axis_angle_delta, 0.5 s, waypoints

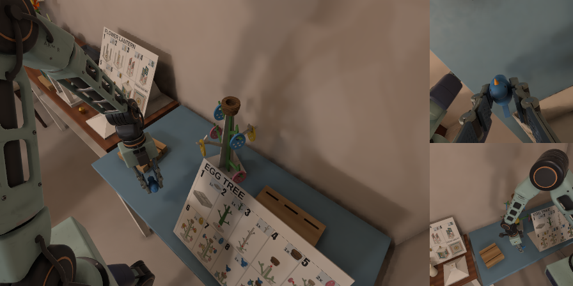R 317 197 91, -4 -24 -97, 98 -22 1, 29. Base. Camera 189 -236 780, 45 47 -76, 73 -68 1

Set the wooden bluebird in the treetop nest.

position: 4.7 -1.6 12.5; rotation: 0.01 0.01 -1.00 31.1; gripper: 0.0
base: 0.0 0.0 0.0
